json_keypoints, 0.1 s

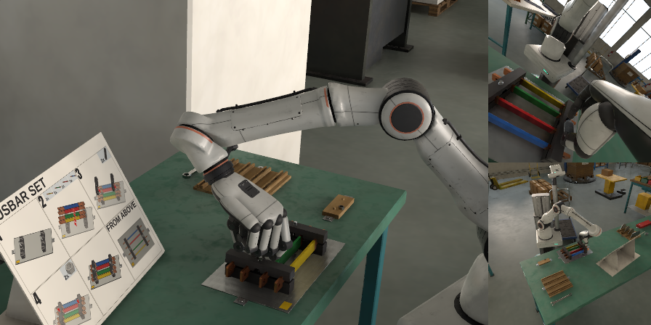R 417 357 921, -6 -2 -100, -96 -27 6, 0, tips 24 51 154, 26 79 157, 9 64 89, -14 60 80, -31 60 72. Base. Camera -545 1387 1772, 64 -65 -41, -70 -72 4
{"arm": {"points": [424.4, 359.8, 1041.1, 426.9, 360.1, 920.7, 407.7, 354.7, 922.0], "thumb": [24.2, 51.3, 154.2], "index": [25.9, 79.0, 156.9], "middle": [9.3, 64.0, 89.3], "ring": [-14.0, 60.2, 79.6], "little": [-31.3, 59.5, 72.4]}, "base": [0.0, 0.0, 0.000]}

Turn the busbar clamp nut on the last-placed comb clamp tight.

{"arm": {"points": [424.5, 359.2, 1039.9, 427.1, 359.9, 919.5, 408.2, 353.6, 920.7], "thumb": [24.2, 51.8, 153.7], "index": [25.9, 78.5, 156.4], "middle": [9.3, 63.3, 89.3], "ring": [-14.2, 60.5, 79.1], "little": [-30.8, 59.5, 72.4]}, "base": [-0.1, 0.1, 0.000]}
